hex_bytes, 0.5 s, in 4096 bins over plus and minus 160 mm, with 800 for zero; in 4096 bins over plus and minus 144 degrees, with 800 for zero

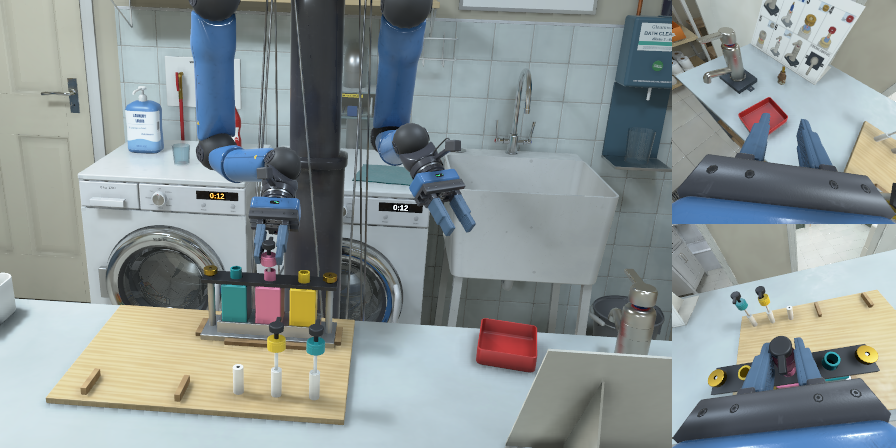R -112 516 1198, -6 57 -82, -100 1 8, 30. L 254 466 1259, 38 57 -72, -88 1 -47, 39. Base. Camera 698, 1 35 94, 100 -3 0

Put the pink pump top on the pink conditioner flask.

79A7FA84A7FF7FA7FFFFF800800800800800800957800800800
